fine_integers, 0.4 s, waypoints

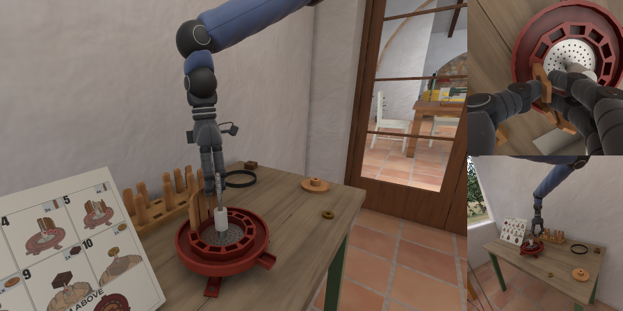R 650 -349 160, -8 11 -99, -57 81 13, 3, tips 0 -14 176, 15 12 178, -15 12 178. Base. Camera 427 132 418, 30 -90 -31, -95 -30 -5
65010,-34939,16017,9342,-29481,-1964,341,0,-1370,17575,1517,1194,17792,-1517,1249,17792,0,0,0

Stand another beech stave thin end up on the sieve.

65011,-34891,15789,9343,-29469,-2121,0,0,-322,17165,1517,240,17414,-1517,285,17415,-4,-2,3
